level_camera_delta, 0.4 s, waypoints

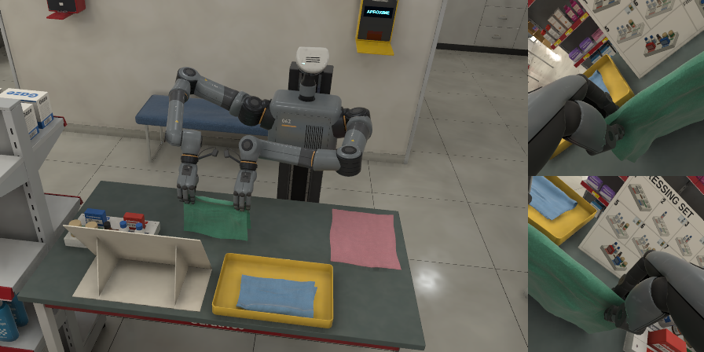R -222 1047 1416, 0 100 -1, -12 -1 -99, 0, tips 17 35 123, 24 49 124, 6 49 125, -13 48 120. L -40 1048 1395, 0 100 3, 12 -3 99, 0, tips 17 -45 120, 25 -58 124, 6 -56 124, -13 -52 121. Base. Camera 1200, 2 55 84, 100 -4 0

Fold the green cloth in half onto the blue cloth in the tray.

R502487490t504532485i499482491m500490495r500500501 L501487490499500501500t503478489i499517493m500507496r500499500
